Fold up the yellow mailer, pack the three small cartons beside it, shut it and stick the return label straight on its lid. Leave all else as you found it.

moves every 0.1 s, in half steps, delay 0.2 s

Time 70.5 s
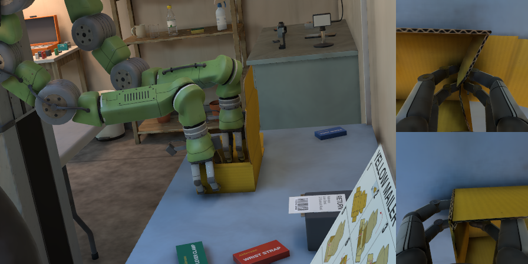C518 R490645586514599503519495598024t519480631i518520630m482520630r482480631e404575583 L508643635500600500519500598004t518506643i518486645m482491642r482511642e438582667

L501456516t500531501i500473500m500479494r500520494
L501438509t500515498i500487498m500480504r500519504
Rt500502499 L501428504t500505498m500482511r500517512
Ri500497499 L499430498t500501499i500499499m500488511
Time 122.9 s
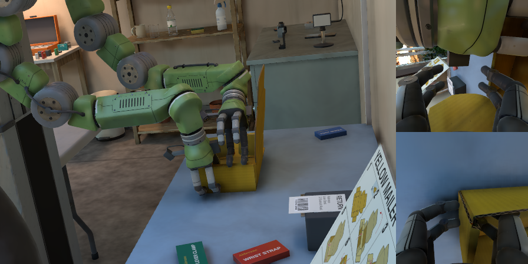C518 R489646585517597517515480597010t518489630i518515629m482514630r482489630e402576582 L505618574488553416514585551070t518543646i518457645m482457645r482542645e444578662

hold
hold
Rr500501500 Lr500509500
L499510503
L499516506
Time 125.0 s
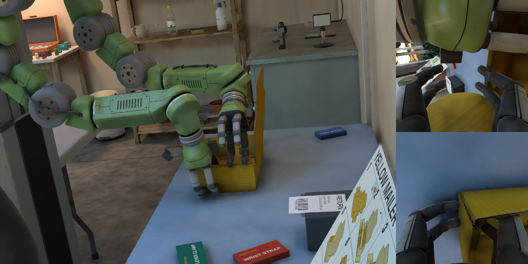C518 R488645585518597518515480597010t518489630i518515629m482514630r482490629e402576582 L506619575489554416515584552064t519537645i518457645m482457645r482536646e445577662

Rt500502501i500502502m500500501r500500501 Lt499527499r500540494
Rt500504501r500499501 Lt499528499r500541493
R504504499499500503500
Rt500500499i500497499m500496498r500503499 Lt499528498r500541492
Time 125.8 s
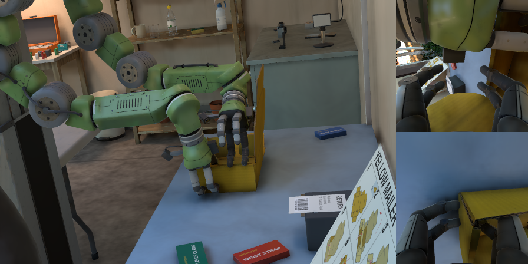C518 R488645585518597517515481597006t518491630i518513630m482512630r482490630e402576582 L505619575489553416515584552068t519541645i518457645m482457645r482540646e445577661

hold
Rm500488493
Lr500542490
Rt500506496i500492496m500491495r500510495
Rt500502499i500497499m500497499r500504499
R506502501498500501500t500499500i500501500m500501500r500499500
Ri500501500 Lt499526498
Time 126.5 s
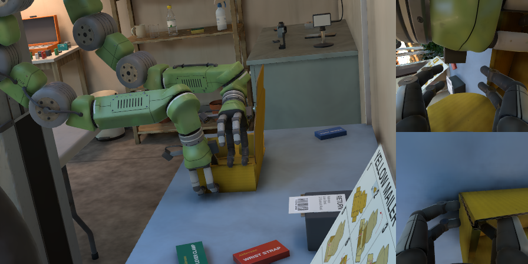C518 R488645585517597516515482597007t518491630i518513630m482513630r482490630e403576582 L505619575489553416515584552069t518542645i518457645m482457645r482542646e445577661

Rt500498500i500502500m500502500r500498500 Lr500542490
Rt500497500i500502500m500502500r500497500 L498542508
Ri500502500 L497534507
L496528508t499524498
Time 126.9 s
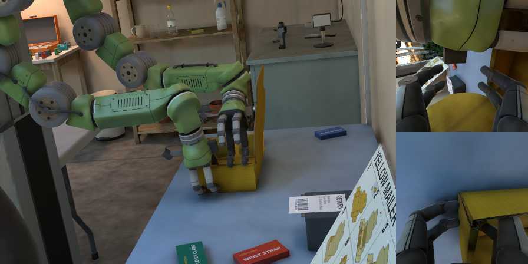C518 R488645585517597515515482597011t518488630i518515630m482515630r482488630e402576582 L506618575489553416515584552070t518543645i518457645m482457645r482543645e445577661

L497524509r500539491
L497522509t500512501i500506500m500506500r500515499
R503500501m500500499 L496518508t500486501i500525496m500525496r500475498
L495514506t500469496i500541487m500541487r500453488
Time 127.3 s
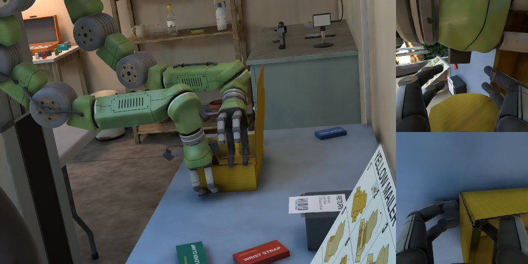C518 R489646585517597515515482597014t518487630i518516630m482516630r482486630e402576582 L506617574488553416515584552072t518548646i518460645m482460645r482549645e445577662

L496502501t500465492i500542483m500542483r500448482
Rt500499500i500499500r500499500 L498484497t500508499i500478503m500478503r500515502
Ri500498500m500499501 L495480496i500464510m500464510r500533509
Ri500499500m500500501 L493482497
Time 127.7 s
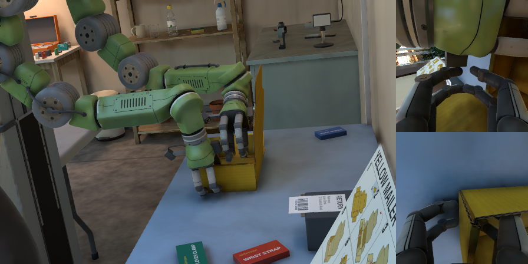C518 R490646585517597515515482597014t518486630i518516630m482516630r482486630e402576582 L505618575487553416514585551029t518528644i518483641m482482641r482519641e444578662

Rt500499500r500499500 L497482499
L498490501m500495500
hold
hold
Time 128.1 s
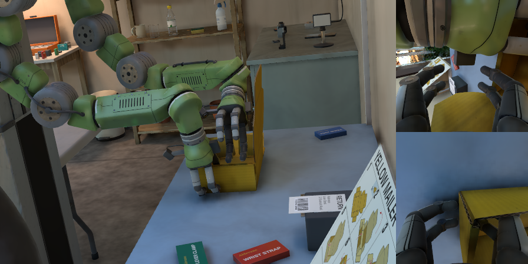C518 R489646585517597515515482597014t518485630i518515630m482516630r482485630e402576582 L505615574488553416514585551068t518542645i518458645m482458645r482542645e444577662

L498498501
hold
hold
Rt500497500i500503500m500503500r500497500 L503504547519500499500t500497496i500502496m500502496r500498496
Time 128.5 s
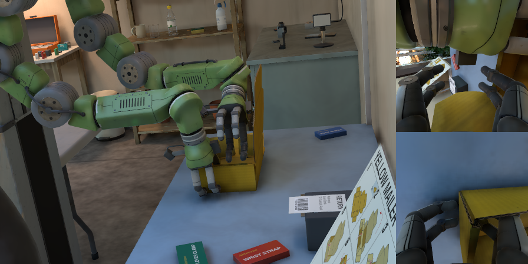C518 R489646585517597515515482597015t518485630i518515630m482516630r482485630e402576582 L505614574487553416514585551069t518543645i518458645m482457645r482542645e444577662

R498496501498500501500t500495500i500504500m500504500r500495500 L506508590535500498500t500493492i500508489m500508489r500492489
R504468502496500508500m500504500 L509508612544498497500t500488487i500511486m500511486r500489486
R508436504492500517500 L508510614545498498500t500490489i500511489m500511489r500489489
R512422507493502522500 L509510612542498498500t501493494i500510495m500510495r500490495
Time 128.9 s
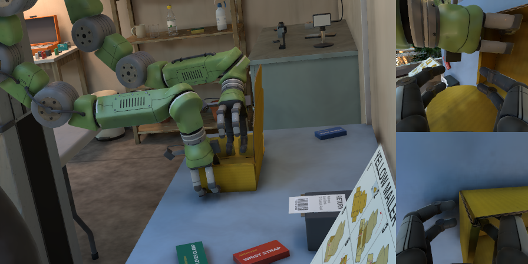C518 R489643585515598514516484597022t518481630i518519630m482519630r482481630e403575582 L506616589489568428515573567053t518535637i518466636m482466636r482534636e442577665

R517424510498502518500 L509512612539500497500i500510499m500510499r500490499
R527440525514500510500 L508512614532500497500t500498500i500505500m500505500r500495500
R536462538530498501500 L505512613525500497500t500497500i500505500m500505500r500495500
R525492529525500497500 L502512613522500497500t500494500
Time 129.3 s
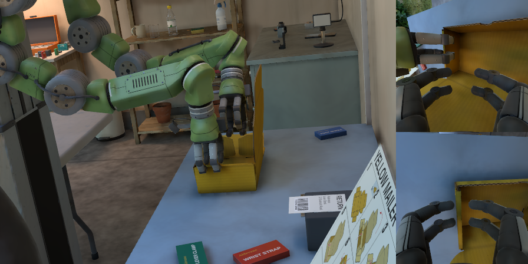C518 R493629588504599515518485597023t518480630i518519630m482520631r482480630e413568582 L508619613491585448515553583035t519528631i518477631m482477631r482523631e441576669

R508514512511500498500 L503510614522502497500t500496499i500503499m500503499r500497499
R497524502 L505512613522502497500t500491495i500513493m500513493r500487493
R497524499 L506516612519500496500t500497500i500501500m500501500r500499500
R497530499r500499501 L512522613t500495498i500507497m500508497r500493497
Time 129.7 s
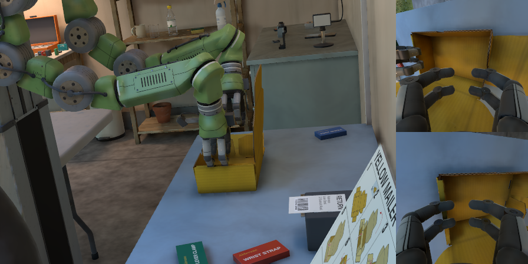C518 R497629592505597525517474595022t518481629i518519630m482520631r482481630e416568581 L510621637493592461517540590023t518521630i518482629m482482629r482518629e439576674

R497536502t500498503 L516526612501500502500t500501502i500494503m500494503r500506503
R498534504t500496505r500496504 L523530611497500502500
Rt501495506r500495505 L523538608497500502500
R496524505t501494507r500494506 L521556590498500501500t500501501
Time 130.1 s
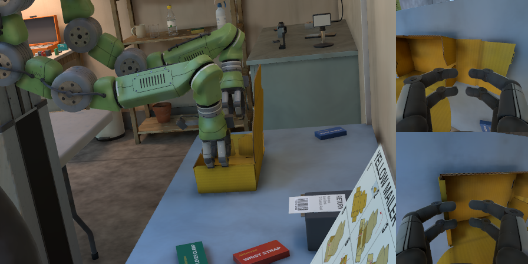C518 R497630591506597524517476595020t518484626i518519630m482520631r482484627e417568581 L512626660494593463517538591020t519519630i518483629m482483629r482517630e440576681

R496518505t501493508r500493506 L516570569
R495518503t500493507 L509552538
Rt500493506r500493505
Rt500494506
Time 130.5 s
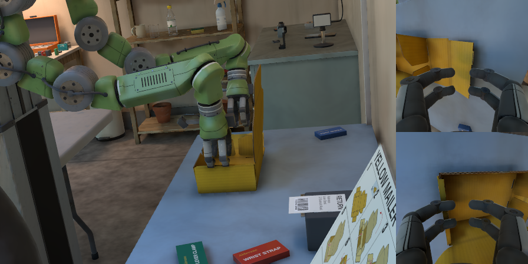C518 R497630592505597523517476596022t519481629i518519630m482520631r482482630e417568581 L515638675492592461517540590024t519520631i518480630m482480630r482520630e444577686

Rt500494506
Rt500494505 L501500497500500500500
Rr500494503
hold
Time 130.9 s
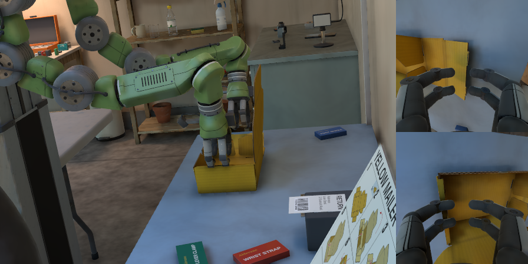C518 R497629592505597523517476596023t519481631i518519630m482520631r482481631e417568581 L515638675493592462517539591024t519520631i518480630m482480630r482520630e444578686

Rt499493505
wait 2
Rr500493502 L502500496
L504500495
hold
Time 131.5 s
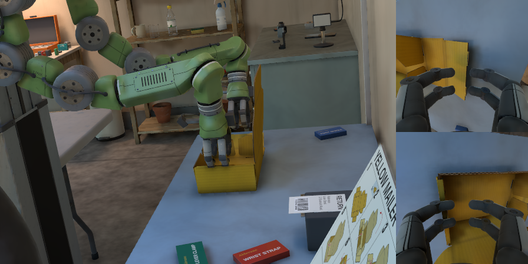C518 R497629592505597523518476596023t518480631i518519630m482520631r482480631e417568581 L515638675493592461517539590024t519520631i518480630m482480630r482520630e444578686

Rr500494502
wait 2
Rt500493504 L503524498
L505544497
Rr500495502 L503544493
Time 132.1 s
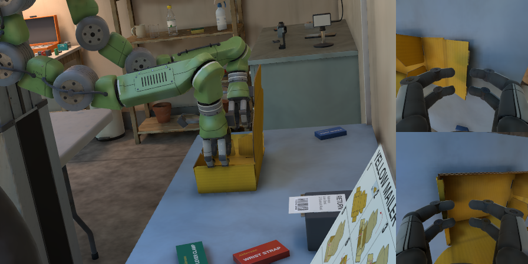C518 R497629592505597523518476595023t518480631i518519630m482520631r482479631e417568581 L516639675493592461517539590024t519520631i518480630m482480630r482520630e445578686

L500530490
L496516476
L493506461
Rr500496502 L490504454506500498500
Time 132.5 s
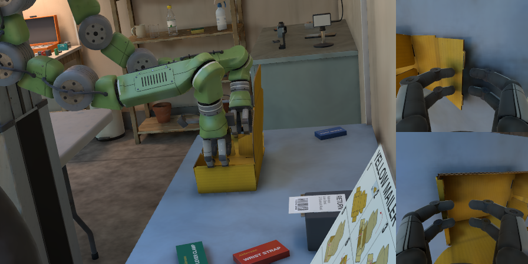C518 R497629592505597523518476596024t518480630i518519630m482520631r482479631e417568581 L516646673493592462517539590023t519520630i518480630m482480630r482520630e445579685

L492504457511500498500
L494492460513500498500
Rr500497502 L495476465513500498500
L495454465
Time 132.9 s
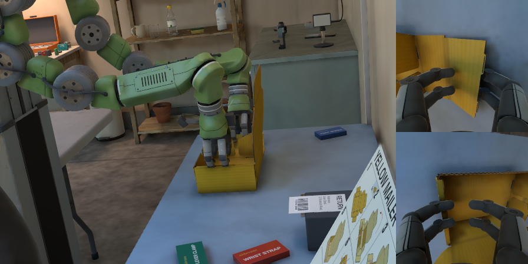C518 R497629592505597523518476595024t518480630i518519630m482520631r482479631e417568581 L514646666494594467517534592024t519520631i518480630m482480630r482520630e442580681

Rt500494505 L493440461
L492436457497500499500
L493440454496500501500
L493448447492500503500t500499499
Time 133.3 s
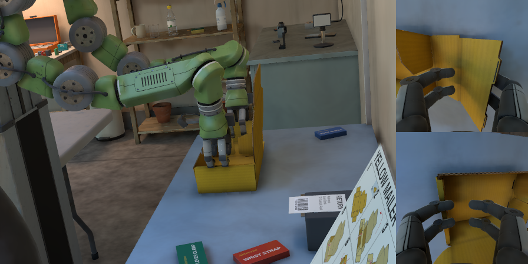C518 R497629592505597523518476596024t518480630i518519630m482520631r482479631e417568581 L513636658495596471518529594024t519521631i518480630m482480630r482521631e439579678

Rr500498502 L492454442491500504500
L489462437488500503500r500498500
Rr500498503 L489470435486500505500r500499500
Rt500493506 L490482432486500505500
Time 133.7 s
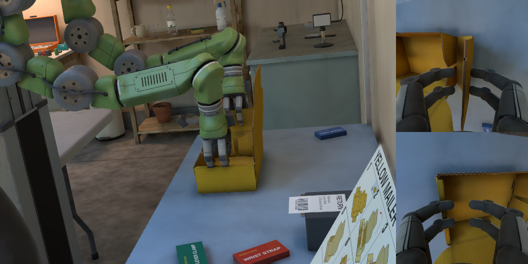C518 R497629592505597523518476596023t518480630i518519630m482520631r482479631e417568581 L511625647495594466517534593025t519521631i518480630m482480630r482521631e439576676

L490486436483502504500
L490472464478502503500t500499500
L493458493473500504500
L491468494468500507500
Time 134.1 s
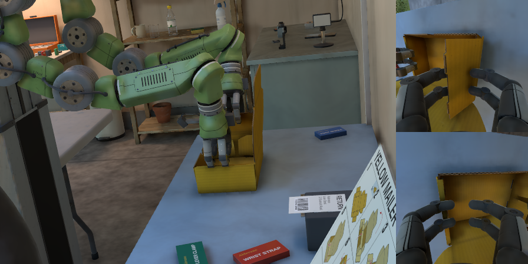C518 R497629592505597523518476595023t518481631i518519630m482520631r482480631e417568581 L508621634492590456517544588024t519520630i518480630m482480630r482520631e439575675

Rr500497502 L487492477464500508500
L483512465470500506500
Rt500492504 L486522469482500505500
Rr500498501 L489532505494500502500
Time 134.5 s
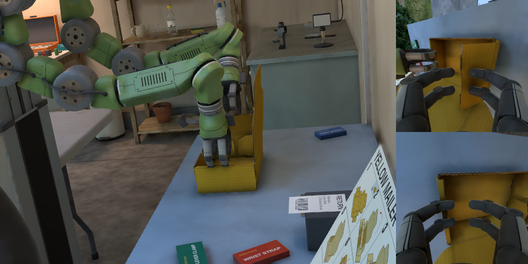C518 R497629592505597523518476595023t519481631i518519630m482520631r482480631e417568581 L506615631489577437514564576023t519519630i518480630m482480630r482520631e437576677

L492542542504500499500t500501500
L500544556506500498500
Rt499491505 L506540547507500500500
L508532533509500499500
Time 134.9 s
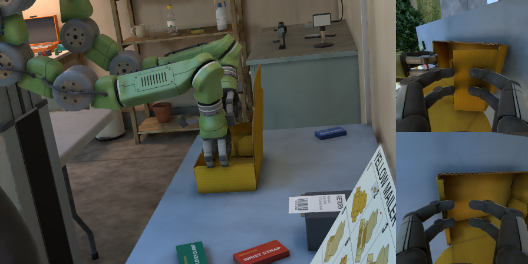C518 R497629592505597523518476595023t519480631i518519630m482520631r482480631e417568581 L504623635488575435514566574024t519520630i518480630m482480630r482519630e435578679

Rr500498501 L504528519511500498500
L496526498517500493500i500500501m500500501
Rt500492505 L490528482524498489500
L490524482527498486500
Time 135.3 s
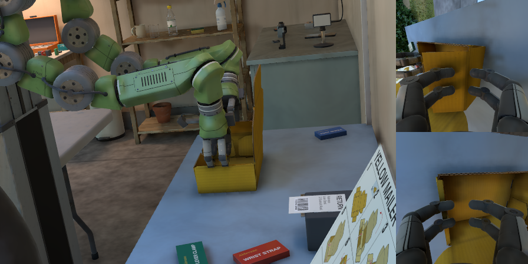C518 R497629592505597523518476595023t518480631i518519630m482520631r482480631e417568581 L505628641489579439515562577024t519520630i518480630m482480630r482520630e434579679

L489522491526500489500
L491518494525500490500
L492518496523498491500i500499502
L495516496522498490500i500500502
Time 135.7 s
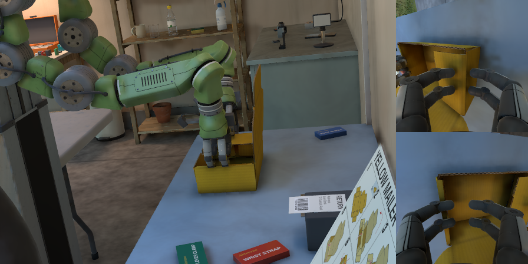C518 R497629592505597523518476595023t518480630i518519630m482520631r482480631e418568581 L503633639497590456519544588025t519520630i518480630m482480631r482520630e429581677

Rt500492505r500499501 L495516496522498490500i500500502
L496516498522498490500i500501502
R496520501 L496518498522498490500
R496512501 L493528497526496489500
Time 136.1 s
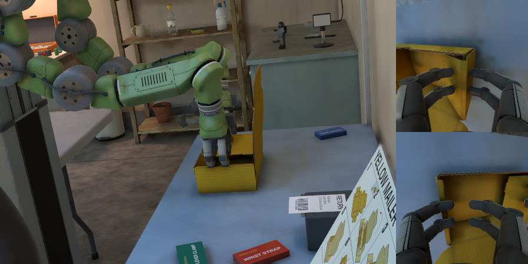C518 R497629592505597523518476595023t518480630i518519630m482520631r482480631e418568581 L502635639503595469520530593026t519520630i518478631m482480631r482520630e426582676

R497500499 L492538498528496488500i500503500
R497490499 L490540500525498490500i500503499
R498482497r500501500 L491534501517498493500
Rt500497501r500501499 L493520500509498496500i500504498
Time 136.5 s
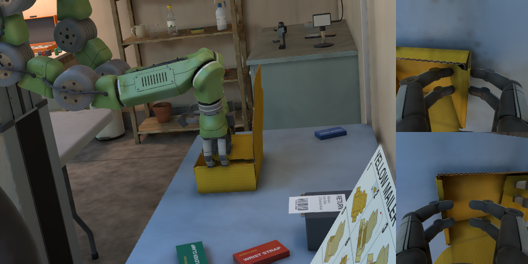C518 R497629592504597524518475595026t518477633i518519630m482520631r482479632e417567581 L501641639511598486519511597026t519520630i518478632m482480631r482520631e422583674

R498492501t500504498
R497498502t500507496
L498500501t500499500
hold
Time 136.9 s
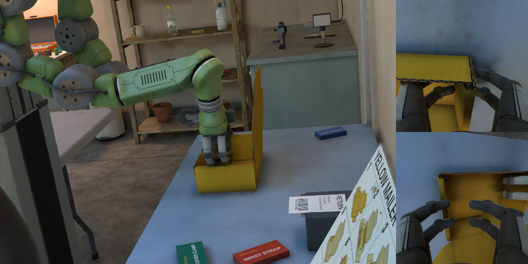C518 R497626592505597525517474595027t518476633i518519630m482520631r482480631e417567581 L501645639513599493519505598025t519521630i518480631m482480631r482520631e421584674

hold
R515482529517500496500t500495499i500507500m500506500r500494500 Lt500501500i500501499m500506499
R531462559533500495500t500489500i500512501m500512500r500488500
R539452575540500492500t500486505i500517508m500517507r500484507
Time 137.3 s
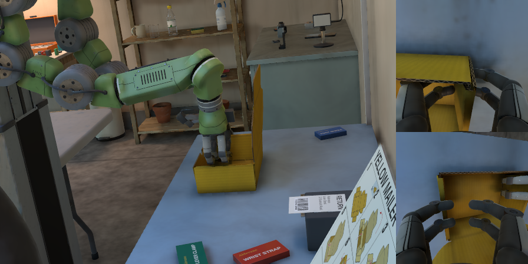C518 R497626592505596526517473595024t518479631i518519630m482520631r482480631e417567581 L501645639513599493519505598025t519520630i518480631m482480631r482520631e421584674

R539454578540500492500t500486511i500518514m500518514r500482514 Lt500492496i500512494m500510494r500488494
R538458580540500492500t500488513i500513513 Lt500484492i500523487m500521486r500477486
R537466582540500492500 Lt500479487i500529479m500529478r500469478
R534478586539500490500m500501503 L499500503t500481488i500528480r500472480
